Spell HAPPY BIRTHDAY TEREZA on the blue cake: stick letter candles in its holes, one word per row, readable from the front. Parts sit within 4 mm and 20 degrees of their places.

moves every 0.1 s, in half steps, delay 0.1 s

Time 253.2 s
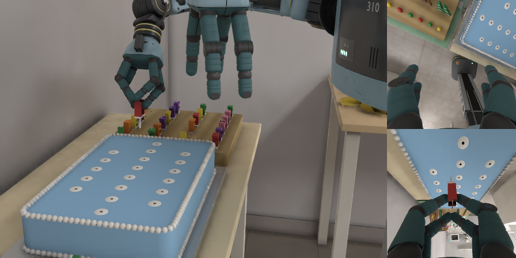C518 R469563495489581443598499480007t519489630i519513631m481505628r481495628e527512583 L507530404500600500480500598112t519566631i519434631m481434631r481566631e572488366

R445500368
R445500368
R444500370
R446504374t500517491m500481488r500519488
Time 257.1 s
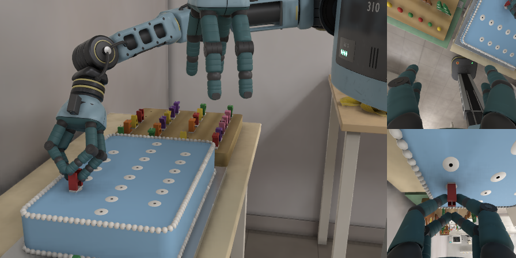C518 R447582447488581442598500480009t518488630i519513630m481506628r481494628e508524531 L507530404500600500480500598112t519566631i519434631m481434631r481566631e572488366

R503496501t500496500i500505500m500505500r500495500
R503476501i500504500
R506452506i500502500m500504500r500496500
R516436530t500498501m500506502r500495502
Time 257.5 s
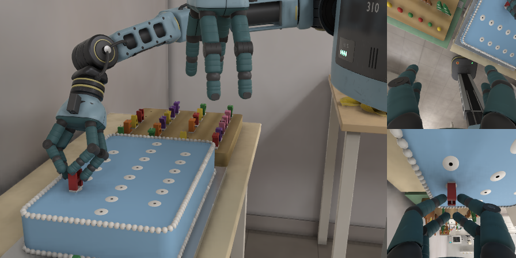C518 R447580447488581442598500480017t518484630i519518631m481510628r481490628e508523532 L506530404500600500480500598112t519566631i519434631m481434631r481566631e572488366

R530434559t500498500i500501500m500507502r500494502
R544452590t500498500m500506502r500494502e506458613
R557472611m500505502r500495502e517466630
R561492622t500499500e528480632
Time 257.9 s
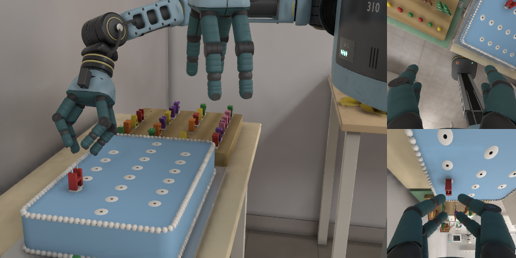C518 R451571456487581443598501479020t518482630i519519631m481517630r481484630e508517543 L507530404500600500480500598112t519566631i519434631m481434631r481566631e572488366

R566500626t500499501e538490631
R566504626e549496625 Le497502502
R566506626r500499500e560496620
R566508626
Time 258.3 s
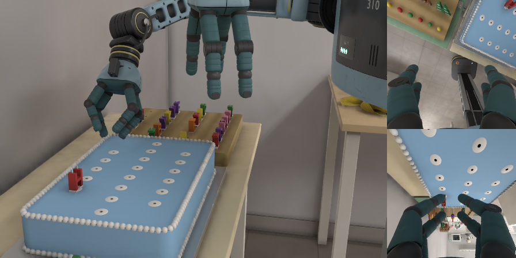C518 R461571476487581442598501479022t518481631i519519631m481519631r481482631e514514565 L507530404500600500480500598112t519566631i519434631m481434631r481566631e572487366

R565506624
R565506624
R565508624
R565508624
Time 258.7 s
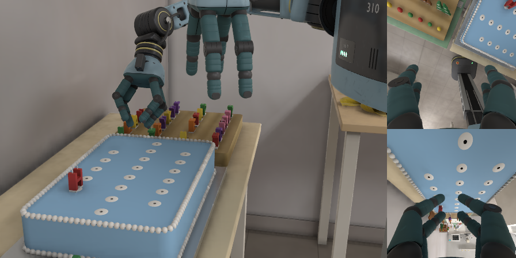C518 R472572496487581442598501479022t518481631i519519631m481519631r481481631e527514583 L507530404500600500480500598112t519566631i519434631m481434631r481566631e572488366

R565508624
R565514624
R564520623
R560532616
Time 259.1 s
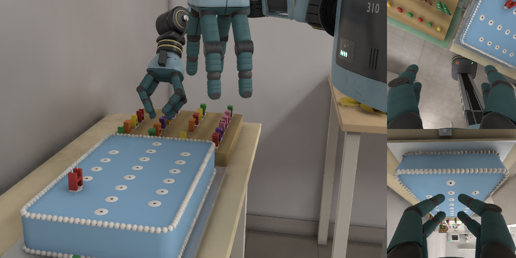C518 R482574516487580442598501479022t518481631i519519631m481519631r481481631e544517597 L507530404500600500480500598112t519566631i519434631m481434631r481566631e572488366

R553540605
R545546587
R536548569
R528542546
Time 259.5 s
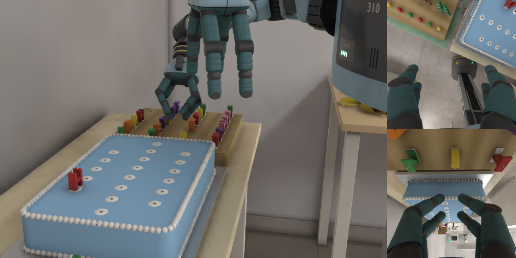C518 R490580533488580442598500479022t518481631i519519631m481519631r481481631e560519603 L507530404500600500480500598112t519566631i519434631m481434631r481566631e572488366

R519534533
R511520519
hold
hold
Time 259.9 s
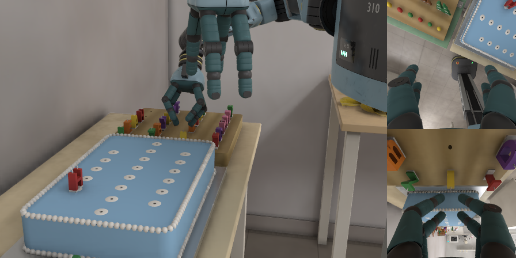C518 R493585538488581442598500480022t518481631i519519631m481519631r481481631e565520604 L507530404500600500480500598112t519566631i519434631m481434631r481566631e572488366

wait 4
R502500496
R501500495
hold
hold
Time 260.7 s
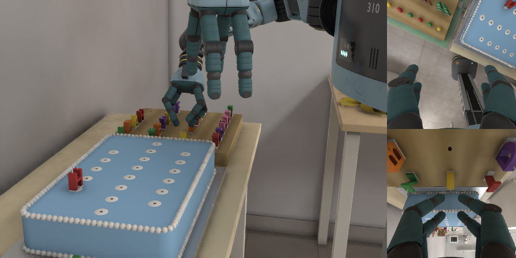C518 R493586538488581442598500480022t518481631i519519631m481519631r481481631e565520604 L507530404500600500480500598112t519566631i519434631m481434631r481566631e572488366

hold
hold
R500514500
R498528501
R498538501
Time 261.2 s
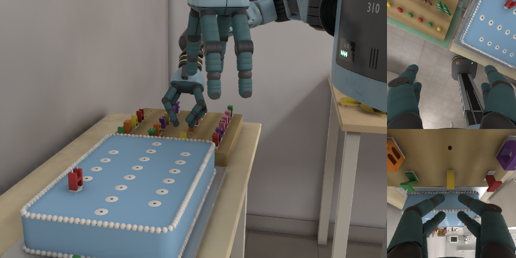C518 R493586538488581442598500480022t518481631i519519631m481519631r481481631e565520604 L507530404500600500480500598112t519566631i519434631m481434631r481566631e572488366

R501538502t500506500i500496501m500495500r500505500
R503528501
Rt500506500i500496500m500495500
R503506498t500505500i500495500m500495500r500505500
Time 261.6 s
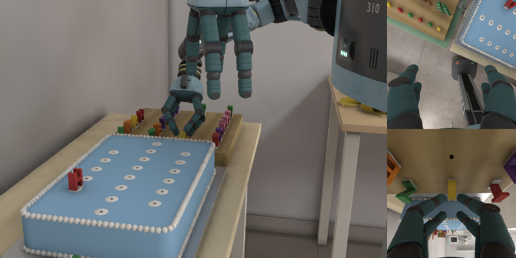C518 R492592538488581442598500480015t518485631i519517631m481516631r481484631e562520604 L507530404500600500480500598112t519566631i519434631m481434631r481566631e572488366

Rt500505498i500492498m500493498r500506498
Rt500514493i500478490m500479490r500521490
R502496499t500522487i500467480m500470481r500530481
R502476499t500519490i500471483m500478486r500522487
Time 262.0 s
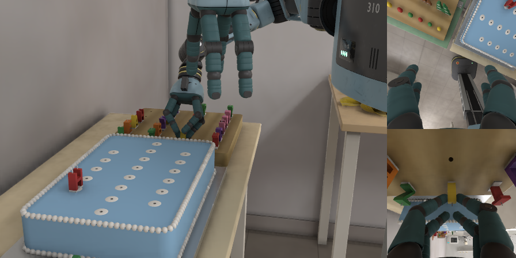C518 R493593538488581442598500480009t518488631i519514631m481507629r481492629e562520603 L507530404500600500480500598112t519566631i519434631m481434631r481566631e572488366

R502450499t500517492i500472485m500481489r500519490
R502416499m500482489r500518490
R500390496
R493376481i500473486m500482490
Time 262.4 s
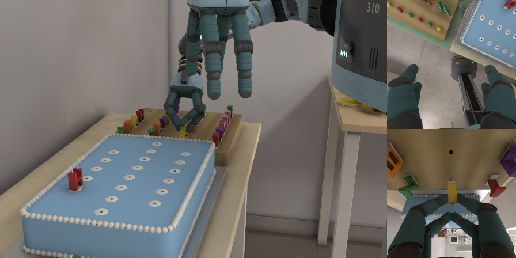C518 R493587538488581442598500479007t518490630i519513631m481505628r481494628e564520604 L507530404500600500480500598112t519566631i519434631m481434631r481566631e572488366

R482378462t500516492i500474486m500483490r500517490
R466400432t500515493m500484491r500516491
R451426406i500475487
R442456388e386480461
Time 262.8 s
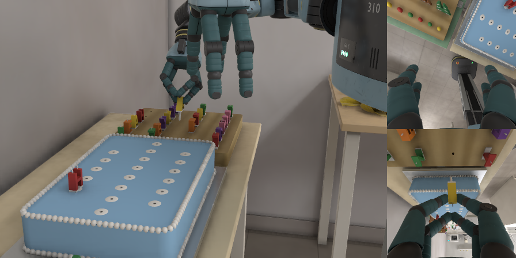C518 R490568533488581443598500479008t518489630i519514631m481505628r481494628e562519604 L507530404500600500480500598112t519566631i519434631m481434631r481566631e572488366

R438478376e380476448 Le500494500
R439492374e381474436
R438498372
R437498375m500485491
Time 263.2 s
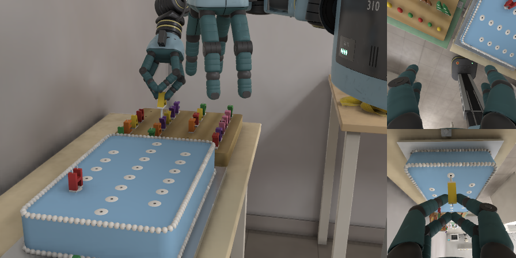C518 R479563514489581442598499480008t518489630i519514631m481505628r481494628e543515597 L506530404500600500480500598112t519566631i519434631m481434631r481566631e572487366

R436498373
R436500373
R436500373
R436500373
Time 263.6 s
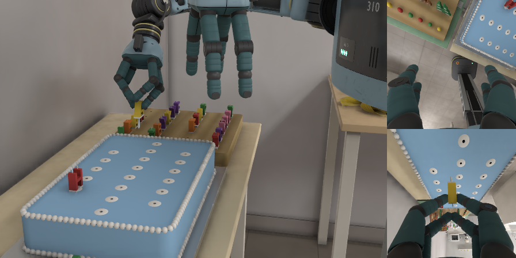C518 R468562494489581443598499480008t518489630i519514631m481505628r481494628e526513583 L507530404500600500480500598112t519566631i519434631m481434631r481566631e572487366

R437500375
R439504378
R443510385
R452522403t500514494r500515492
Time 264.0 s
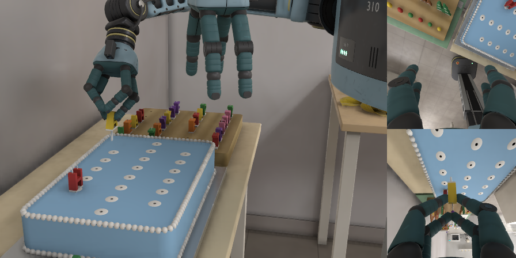C518 R457563474489581443598499480008t518489630i519514631m481505628r481494628e514512564 L507530404500600500480500598112t519566631i519434631m481434631r481566631e572487366

R462532425
R478538455
R489536478
R497526495
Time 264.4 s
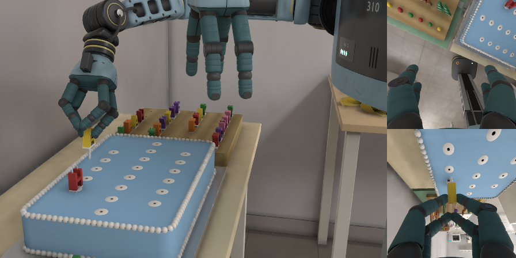C518 R450567460489581442598499480008t518489630i519513631m481505628r481494628e509515548 L507530404500600500480500598112t519566631i519434631m481434631r481566631e572487366

hold
hold
Rt500514494i500476487m500486492r500514492
hold
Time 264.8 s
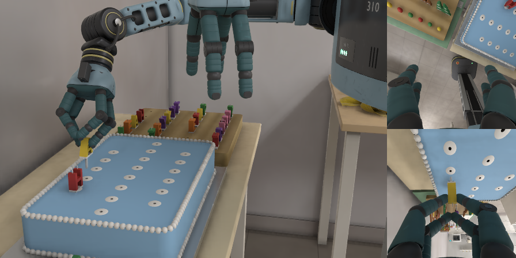C518 R450570459488581442598500480008t518489630i519513631m481505628r481494628e509517546 L507530404500600500480500598112t519566631i519434631m481434631r481566631e572487366

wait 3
R502500503
hold
R502500503
R502498503
hold
hold
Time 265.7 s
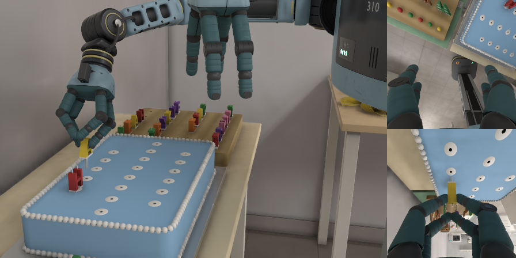C518 R449570459488581442598500480008t518489630i519513631m481505628r481494628e509517547 L507530404500600500480500598112t519566631i519434631m481434631r481566631e572487366

hold
R504514502
R504526502e498506492
R502532499
R500526493
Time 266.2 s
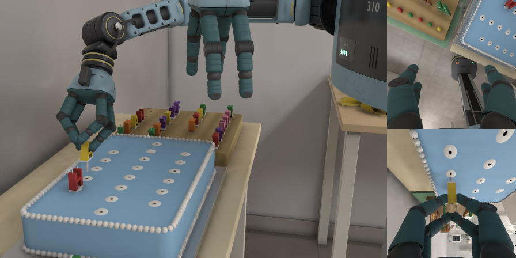C518 R449573459488581442598500480008t518489630i519513631m481505628r481494628e509518547 L507530404500600500480500598112t519566631i519434631m481434631r481566631e572487366

R501520495
R503516501
hold
hold
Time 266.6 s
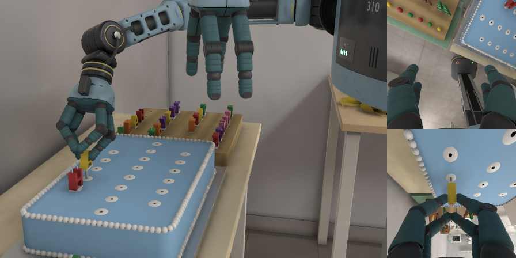C518 R449576459488581442598500480008t518489630i519513631m481505628r481494628e509519545 L507530404500600500480500598112t519566631i519434631m481434631r481566631e572487366

hold
R501500502
hold
hold
